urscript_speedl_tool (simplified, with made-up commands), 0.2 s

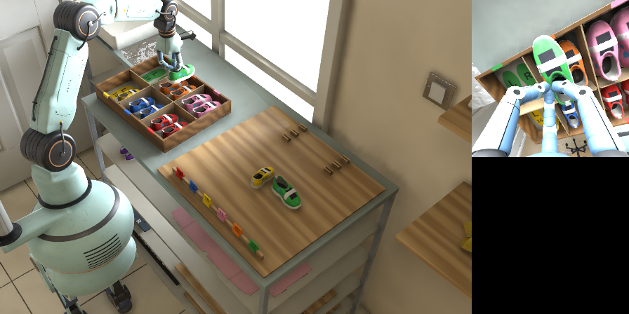R -218 1203 1641, 5 100 6, -21 7 -98, 1, tips 0 -9 146, 9 5 146, -6 2 145. Base. Camera 2144, 1 71 70, 100 -1 0

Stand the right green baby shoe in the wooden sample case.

speedl(in_tool([-0.227, -0.079, 0.001, 0.03, 0.00, -0.02]), a=5)
rq_move(255)
set_thumb([0.000, 0.000, 0.000])
set_index([0.000, 0.000, 0.000])
set_middle([0.000, 0.000, 0.000])
set_base([0.000, 0.000, 0.00])
